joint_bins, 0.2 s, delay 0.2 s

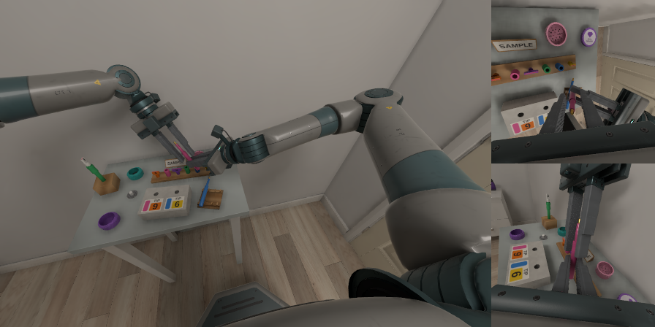R joints 90 34 -104 127 25 -39 70, 578 69 114, 47 73 -50, 84 -54 0, 12. L joints 103 34 -103 91 -51 74 -130, 586 83 141, -27 -41 -87, 6 -91 41, 32. Torso joints 625. Base. Camera 135 -19 531, 67 -16 -72, -24 -97 0

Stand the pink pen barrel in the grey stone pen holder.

128 128 128 128 128 128 128 1 128 128 128 128 128 128 128 9 128 128 128 128
